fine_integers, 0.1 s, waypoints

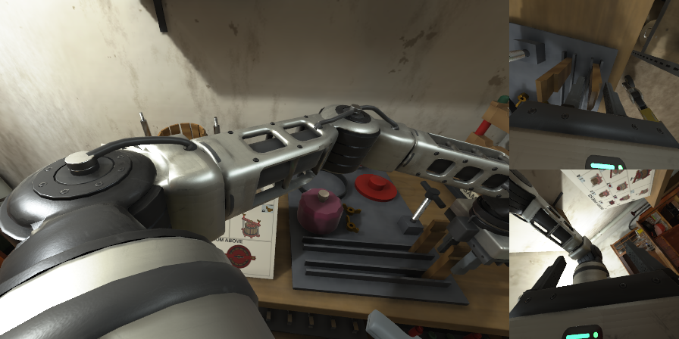R 168 60 273, -25 96 11, -50 -3 -86, 110. L 559 48 106, 1 0 -100, -62 -79 0, 36. Base. Head 57 38. Camera 87 73 523, 43 66 -61, 84 -54 0
16839,6028,27348,-14798,1989,6269,11000,55926,4812,10569,-29690,10263,-124,3602,0,0,0,9989,6610

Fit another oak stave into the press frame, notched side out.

16844,6032,27345,-14844,1929,6264,11000,55933,4825,10630,-29692,10262,-126,2,-1,-1,9,9874,6581
